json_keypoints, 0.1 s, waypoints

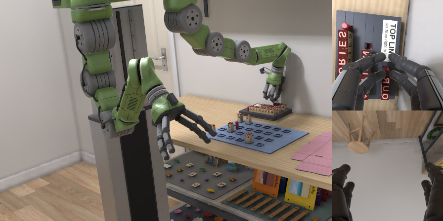R 566 -238 1083, 71 0 -71, 0 100 0, 126, tips 18 -74 147, 18 74 147, -18 74 147, -18 -74 147. L 12 791 874, -31 4 -95, -11 99 8, 4, tips 18 9 147, 18 -11 146, -18 -10 147, -18 11 146. Base. Camera 1446 -980 1518, -76 58 -28, 63 77 -10
{"right": {"points": [481.7, -237.9, 1167.9, 566.4, -311.2, 1083.1, 566.4, -165.1, 1082.6], "thumb": [18.4, -73.8, 146.7], "index": [18.4, 73.7, 146.7], "middle": [-18.4, 73.7, 146.7], "ring": [-18.4, -73.7, 146.7]}, "left": {"points": [48.7, 786.5, 988.5, 10.4, 802.9, 875.4, 13.1, 778.9, 873.5], "thumb": [18.4, 8.9, 146.6], "index": [18.4, -11.3, 146.4], "middle": [-18.4, -10.5, 146.5], "ring": [-18.4, 11.3, 146.4]}, "base": [0.0, 0.0, 0.000]}

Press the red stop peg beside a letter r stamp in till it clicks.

{"right": {"points": [482.6, -238.2, 1168.6, 566.5, -311.3, 1082.8, 566.4, -165.2, 1082.8]}, "left": {"points": [48.6, 786.3, 988.1, 10.6, 800.5, 874.7, 12.9, 780.7, 873.3], "thumb": [18.4, 3.9, 146.5], "index": [18.4, -7.3, 146.4], "middle": [-18.4, -5.5, 146.5], "ring": [-18.4, 6.3, 146.4]}, "base": [-0.4, -0.1, 0.000]}
